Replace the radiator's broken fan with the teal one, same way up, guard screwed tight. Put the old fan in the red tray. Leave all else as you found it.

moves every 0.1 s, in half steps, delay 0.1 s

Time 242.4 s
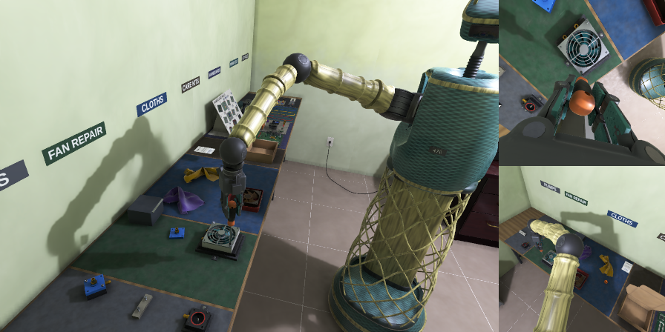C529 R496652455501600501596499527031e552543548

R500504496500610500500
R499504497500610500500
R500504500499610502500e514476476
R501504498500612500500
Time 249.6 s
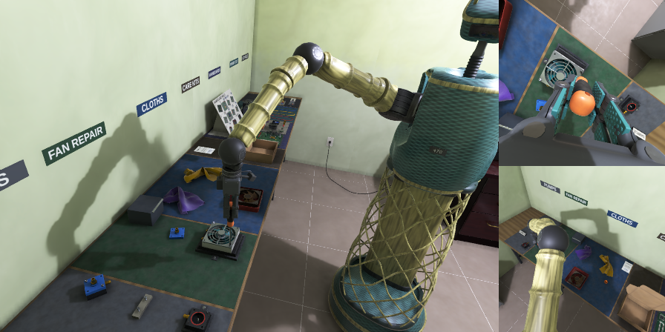C529 R495652454501600500497500400031e560532534

R503506499502616501500e525480457
R503506499502608501500
R500504500500568500500
R500504500500526500500
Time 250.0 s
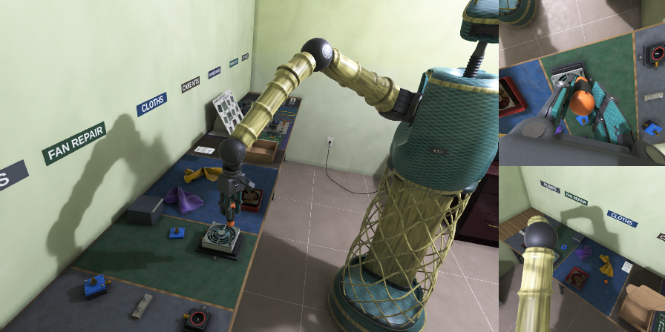C529 R495652454500600501424500435031e565528525

hold
hold
R501496498
R501490498500492500500
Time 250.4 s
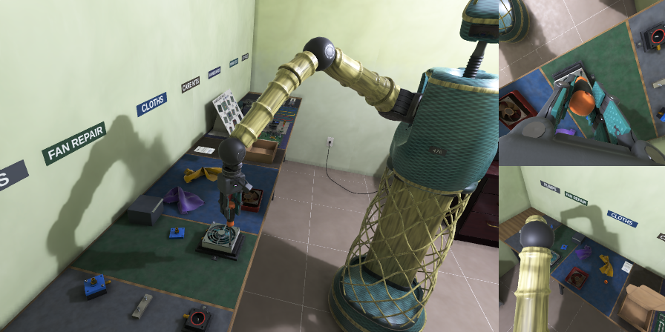C529 R495652455500600500417501445031e566527524

R501488498500452500500
R503494499499408502500e476514540
R503498499500388500500
R503500499500386500500
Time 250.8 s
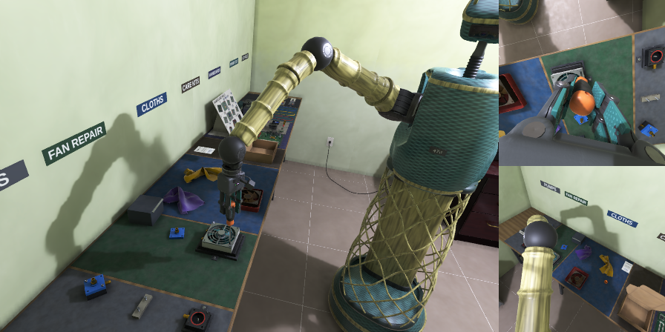C529 R495651454500600501441500419031e564528528

R504498497498386499500e476524541
R505498498498386499500
R504496500500386500500e477528538
R504498500500386500500
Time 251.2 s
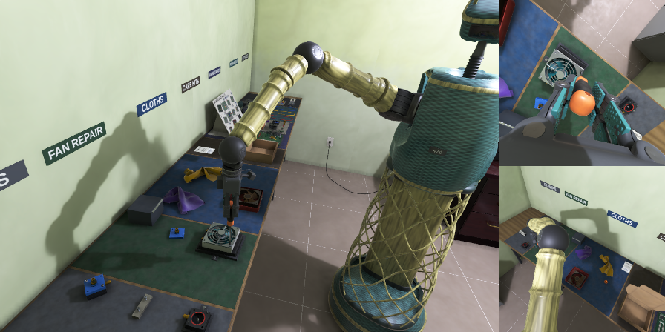C529 R495651454500600500522500402031e559533537

R503500499500388500500
R503500499500388500500e484526532
R504498502499390502500
R505498504500390500500
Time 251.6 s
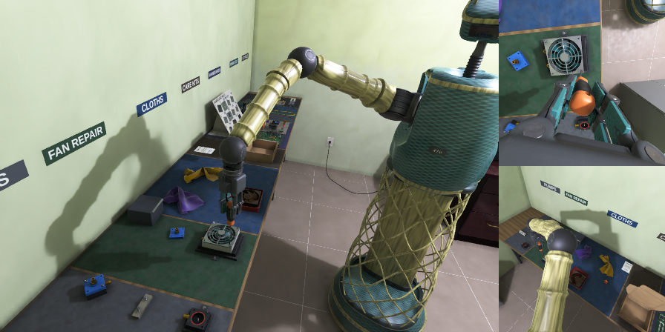C529 R496651454500600501587500451031e555538543

R504498502500390500500e488524525
R502498501500390500500
R504500502500390500500
R503498504498392499500e489524523
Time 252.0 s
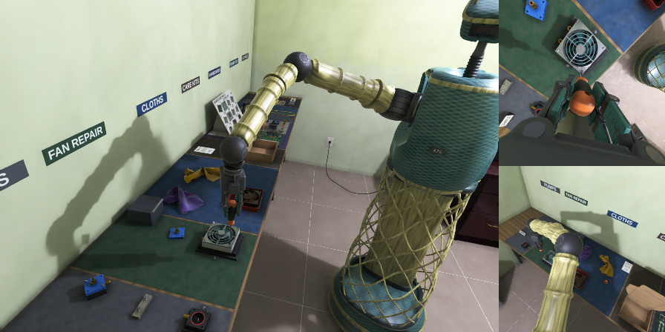C529 R496651454500600501595500530031e552543549

R501498503500392500500
R501498503500394500500
R500498500500394500500e492522516
R500498500500396500500
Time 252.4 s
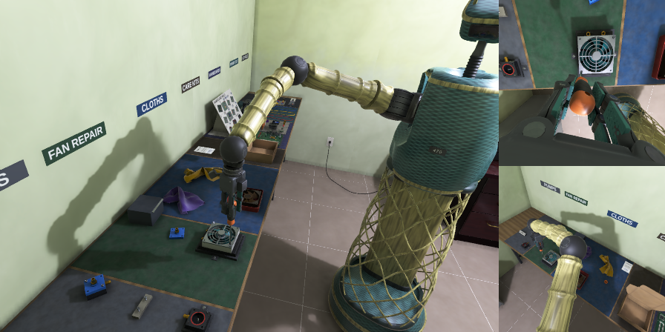C529 R496651455500600501544499590031e550548552

R499498502500396500500
R499498502498396499500e493522514
R500498500498402499500
R502500501499438502500
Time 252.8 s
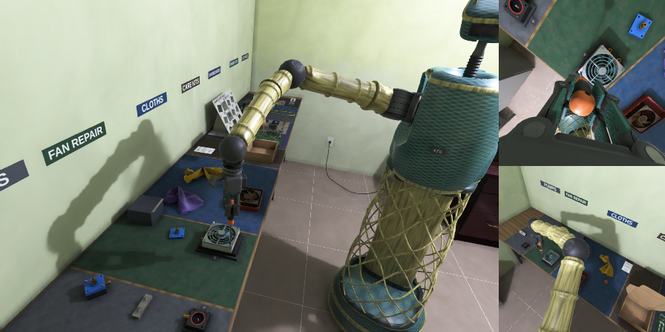C529 R496651455501600500469500595031e549552555

R502498501499476502500
R503496499500496500500
hold
R501500498
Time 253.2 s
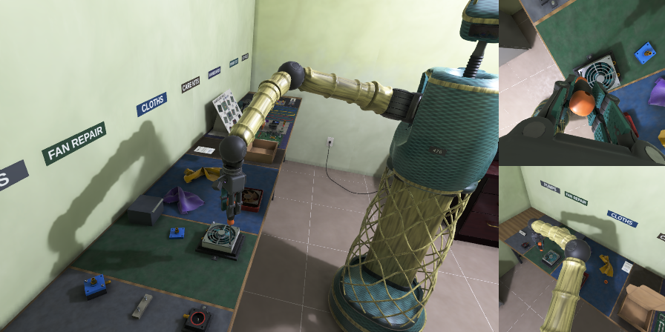C529 R495651455500600500444500583031e548553556

R500506500
R502512501500506500500
R504508500500542500500
R505504498500582500500e503490493
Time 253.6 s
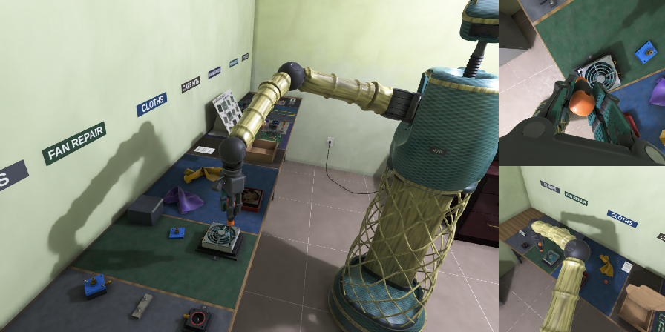C529 R495653455501600500445500584031e548554556

R505504498500602500500
R504504497500604500500e504486491
R504504497500604500500
R502504496500606500500
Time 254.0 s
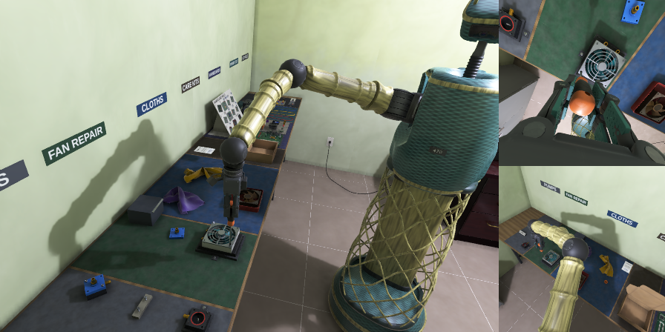C529 R496653455500600500510500600031e549551554

R502504496500608500500e507484486
R503504495500608500500
R502504496499610502500
R502504496499610502500e508480484
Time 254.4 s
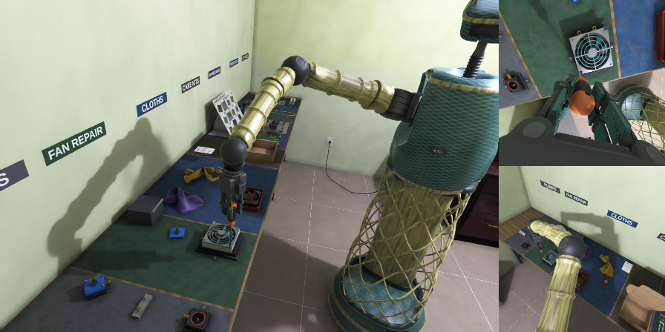C529 R496653455500600501577499563031e551547550

R500504496499610502500
R500504496499612502500
R499504497499606502500
R499504497499580502500e507486486
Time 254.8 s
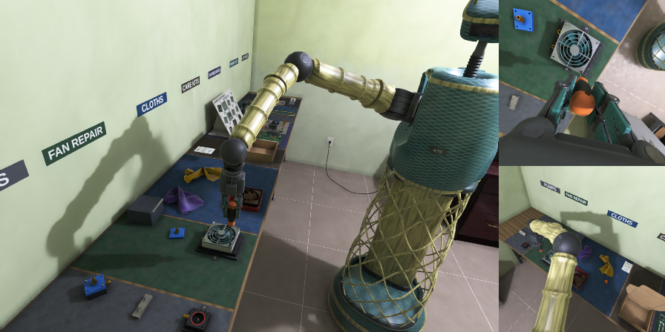C529 R496653454501600501599499488030e553542545

R501500498500500500500
hold
hold
hold
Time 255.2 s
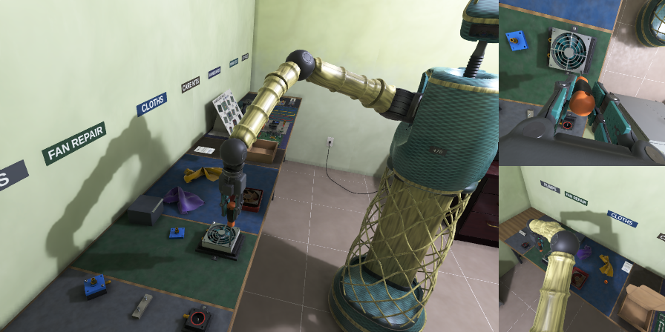C529 R496653454500600501595500469031e554541544

hold
hold
R502502501
R502506501500502500500
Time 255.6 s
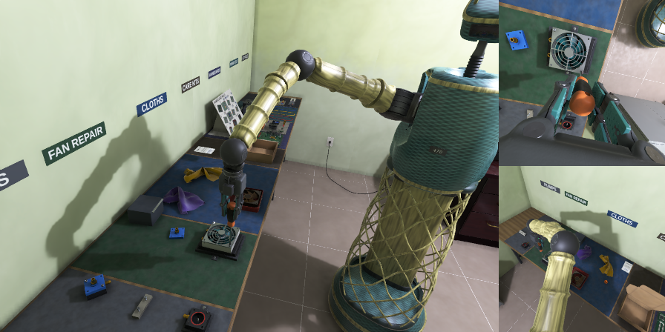C529 R496653454500600501595500469031e554540544

R502506501500516500500
R500506500500532500500
R501506498501540498500
R501506498501542498500
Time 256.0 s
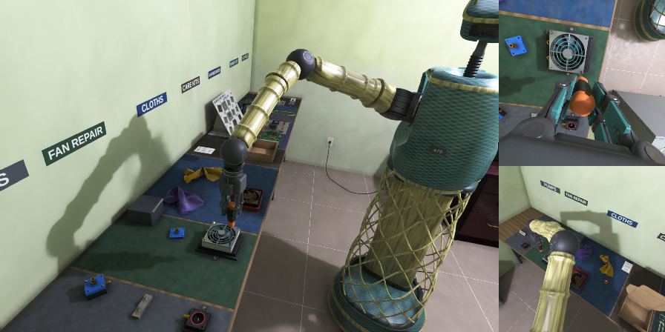C529 R496653454500600500591500459031e554540544

R501506498500542500500
R500506500500540500500
R500506500500528500500
hold
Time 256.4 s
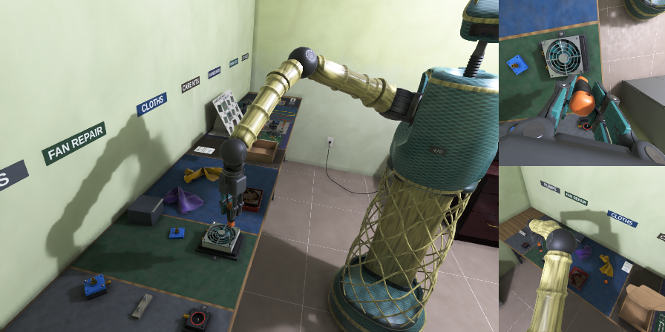C529 R496653454500600500576500435030e556537541

hold
R502504501501496498500
R502498501500486500500
R502488501500480500500
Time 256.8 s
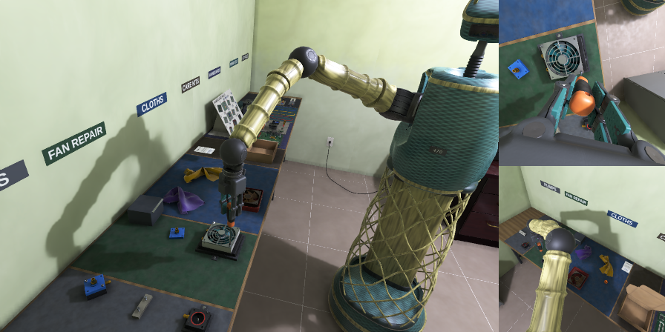C529 R496653454500600501574500433030e556537541

R501476503500474500500
R496474513500454500500
R490478526500432500500e486512542
R482486538500412500500e482522556
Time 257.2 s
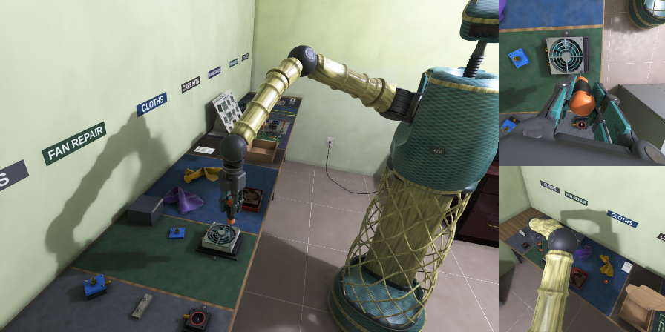C529 R495649455500600501588500452030e555536544

R476494544498402499500e481526558
R476496544498398499500e483526554
R479494543500398500500e486524551
R480494541500398500500e488524548
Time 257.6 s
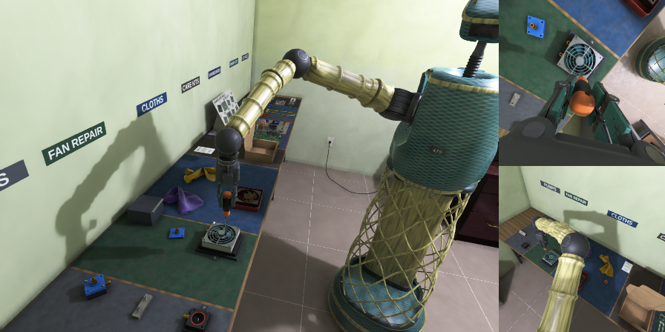C529 R490648464501600500598499519030e552541556

R479494543500398500500e490522544
R477496542500400500500e492524545
R477496542499402502500
R477494542499402502500
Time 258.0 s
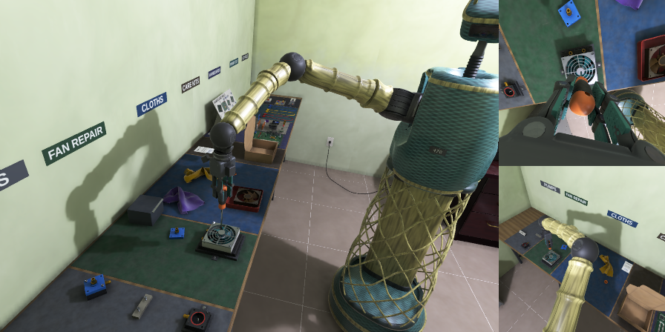C529 R486647473501600500558499581030e549546566

R478492541500402500500
R479492539500402500500e495522533
R476496540500402500500e495528538
R479502534500416500500e493540537
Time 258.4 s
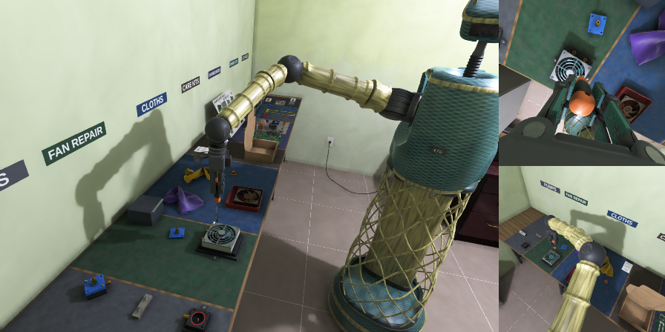C529 R480646482500600500490500599030e548550574

R486508524500440500500e495536529
R493510514499466502500e497520516
R499502502499486502500
hold
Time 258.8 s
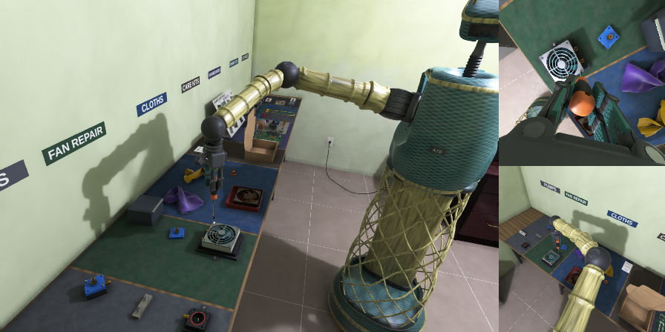C529 R476647487500600500446500584030e547557580

hold
hold
R504498500
hold
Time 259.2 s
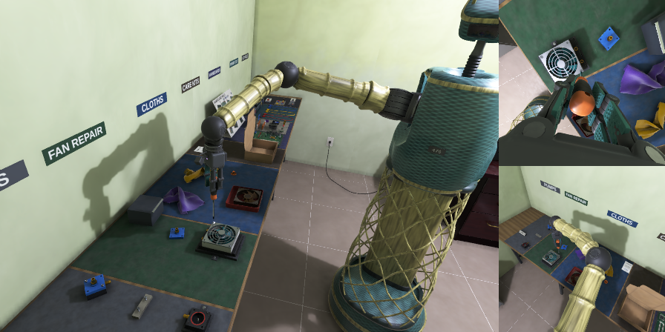C529 R476647487500600500445500583030e547557580

hold
hold
R499500502500502500500
R501498498500504500500
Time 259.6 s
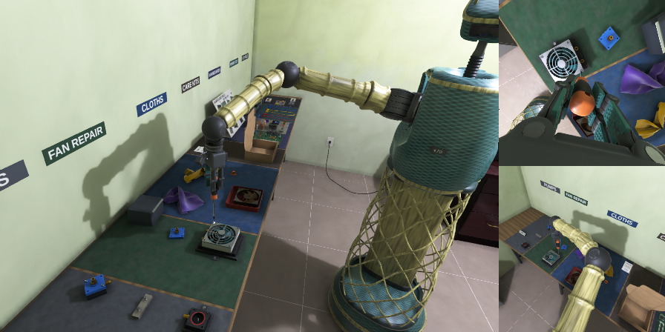C529 R477647487500600500445500583030e547557580

R504496497500506500500
R505496498500506500500
R503498499500506500500
hold
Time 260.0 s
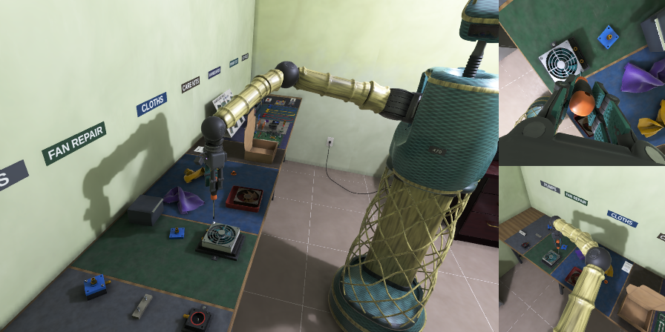C529 R477647487500600500448500585030e547557580

R502498501500504500500
R502500501500506500500
R502498501500506500500
R503498499500506500500
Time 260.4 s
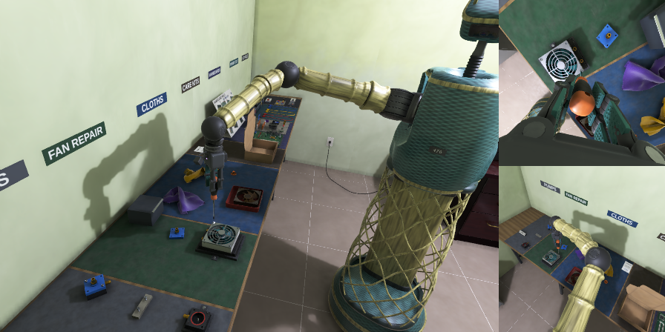C529 R477648488501600500451500587030e547557580

hold
R503498499502504501500
R501498498502506501500
R501498498499506502500
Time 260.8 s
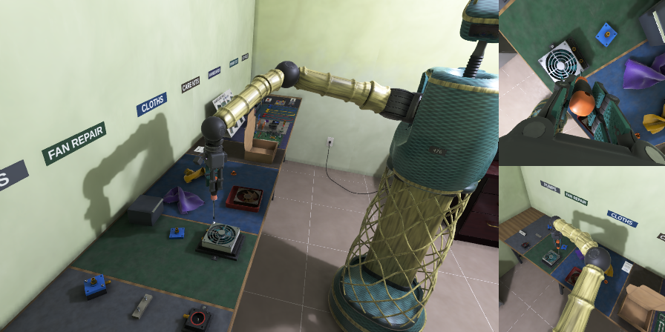C529 R477648487500600500454500589031e547556579

R503498499499504502500
R502498501500504500500
R502500501
R503504499
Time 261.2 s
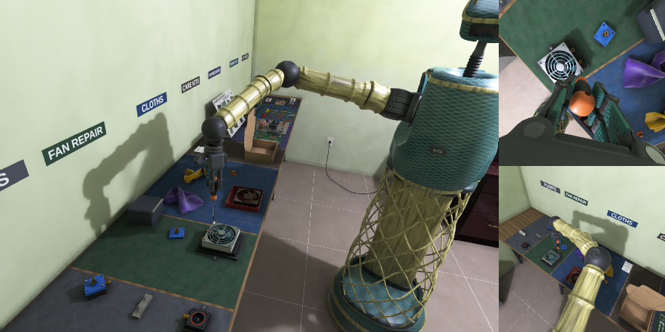C529 R476648487500600500458500591030e547556579

R503504499
R503504499
R502504501
R503504499
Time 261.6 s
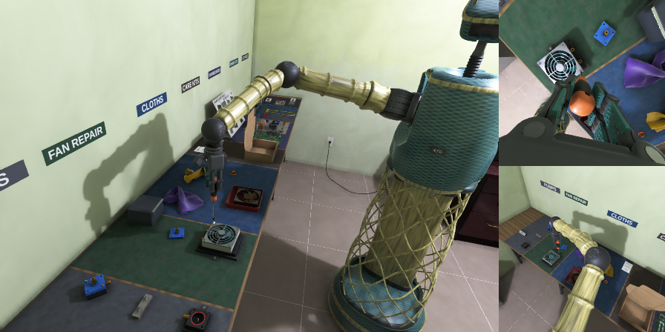C529 R476649487500600500458500591030e547557579

R503504499
R503504499
R502504501
R502504501
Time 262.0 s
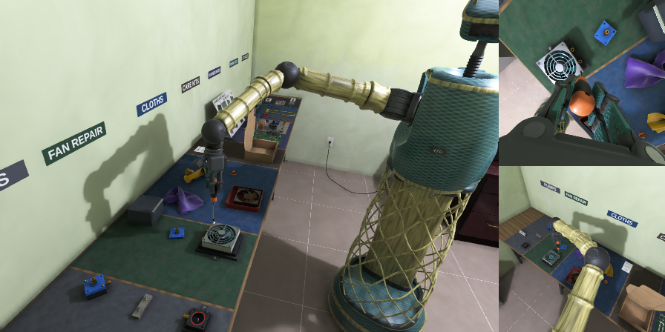C529 R476651487500600500458500591031e547557579

R503504499
R503504499
R501506498
R503498499500500500500
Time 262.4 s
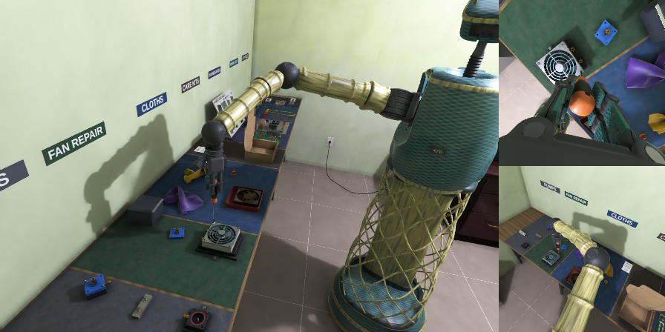C529 R477651487500600500458500591031e547558579

R500498500
R500498500500500500500
hold
hold
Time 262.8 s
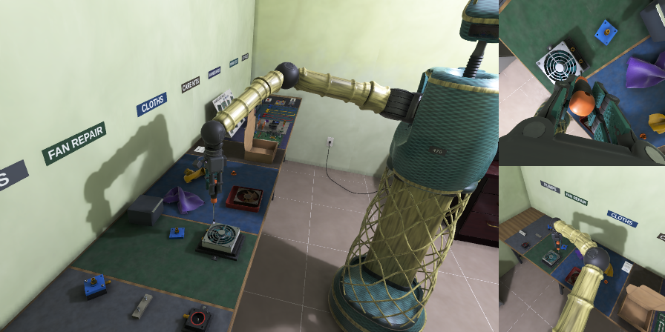C529 R476651488501600500458501591031e547558579

hold
R500502500
R502508501501508503500
R503508499501544503500
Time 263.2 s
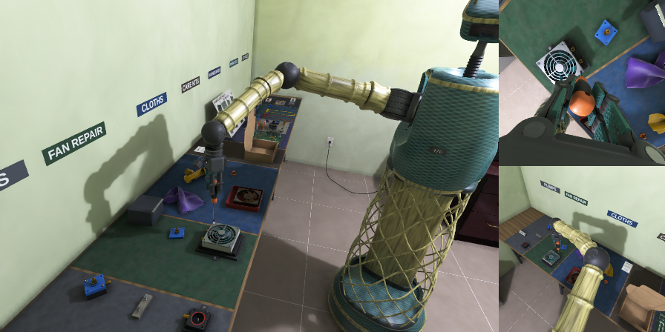C529 R476651487501600500458500591031e547557578

R503508499502582501500
R503508499500602500500e501490494
R503508499500606500500e500494496
R503508499500606500500e501492494
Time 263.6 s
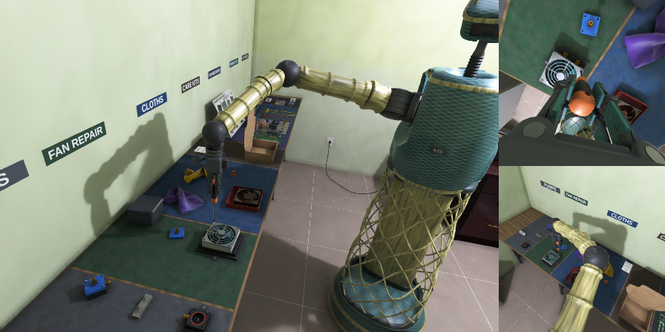C529 R477652487500600500507500600031e547555577

R503508499500606500500e501488489
R504508497500606500500e503486490
R504508497502606501500e502486486
R504508497502592501500
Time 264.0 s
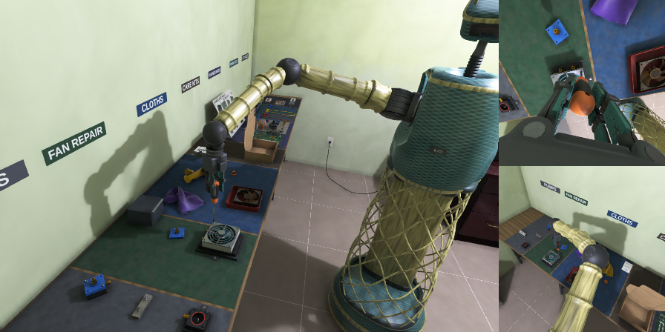C529 R478652487500600499575500566031e548552576

R501508498501554498500
hold
R502508501500504500500
hold
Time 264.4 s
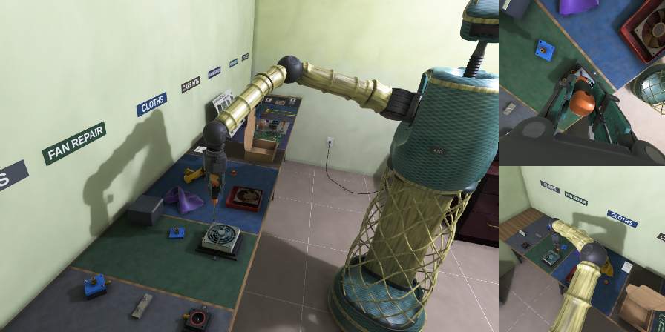C529 R478652486500600500596500529031e548550574

hold
R500508504501472498500
R499508506501446498500
R501508507502434501500
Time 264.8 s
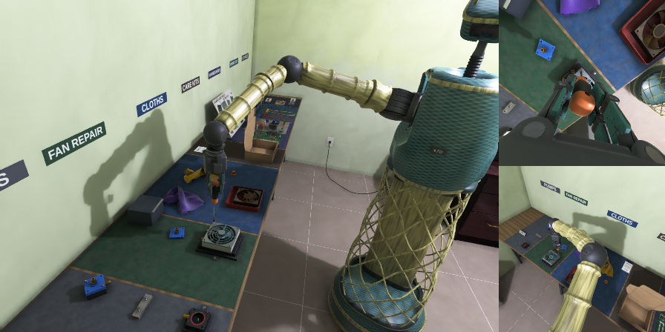C529 R478652487500600500593500536031e548550575

R505508504502434501500e497514510
R505508503502434501500e497514507
R503508499503434499500e497514501
R501508498503432499500e495518497
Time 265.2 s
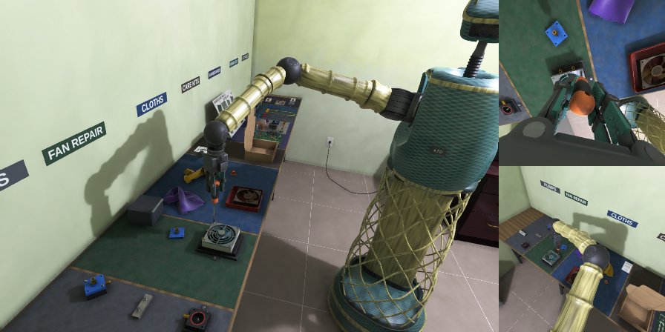C529 R478652487499600499566501575031e548552577

R499508497501432498500
R496508498501434498500
R496508500500434500500
R495508502500434500500
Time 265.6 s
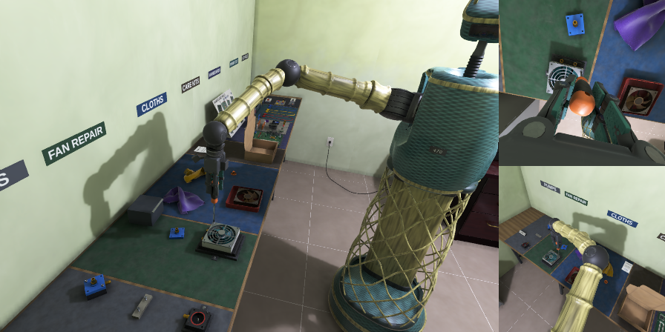C529 R477652487500600501523499597031e547555577

R496506505500434500500e497518510
R498506504499432502500
R500506504499438502500
R501506503499462502500
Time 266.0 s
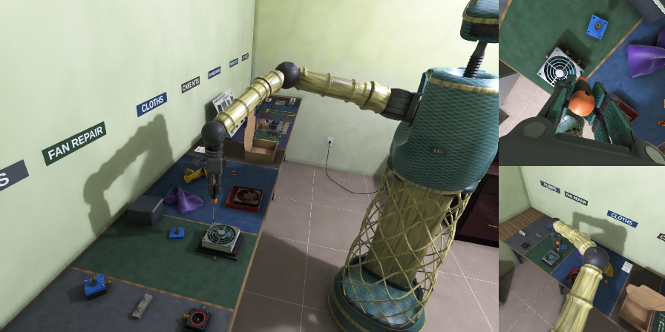C529 R477652487500600500475500597031e547557578

R500506500502486501500
R501506498502496501500
hold
hold
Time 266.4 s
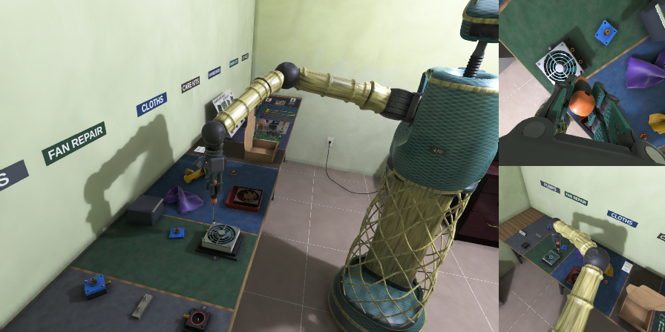C529 R477652487500600500458500591031e547558578

hold
R500506500500508500500
R500506500500544500500
R503506499502582501500
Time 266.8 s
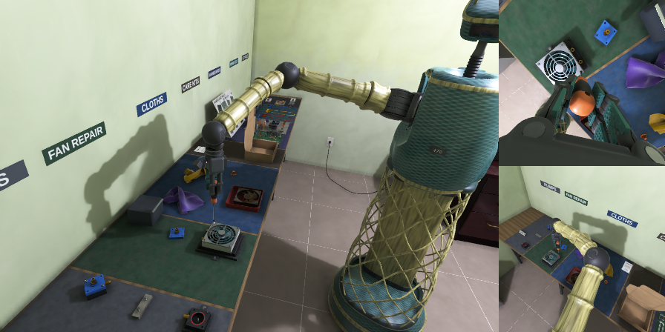C529 R477652487500600500460500592031e547557579

R504506497502602501500e502490492
R504506497502606501500
R503506499500606500500
R503506499500606500500e503490495
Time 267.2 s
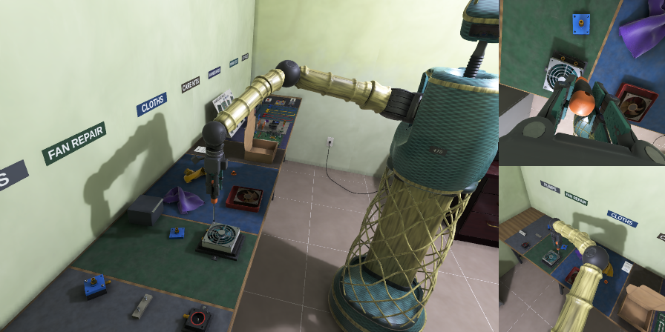C529 R477652487500600500526500597031e547555577

R504506497500606500500
R504506497500606500500
R503508495500606500500
R503508495500606500500e502488483
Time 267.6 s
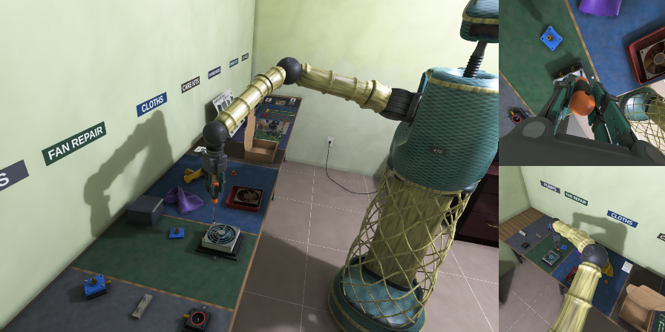C529 R477652487500600500586500550031e548551575

R500508496500606500500e502492487
R499508497498606499500
R499508497498610499500
R500508496500612500500e504484478
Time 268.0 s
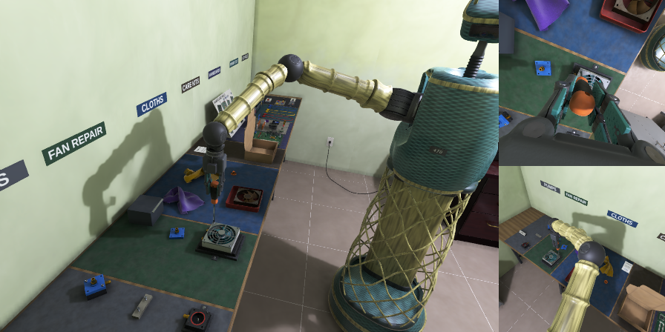C529 R477652486500600500597500475031e549548571

R500508496500612500500e504484478
R499508497498612499500e504484478
R496508498498612499500e505484476
R498508499498610499500e504484473
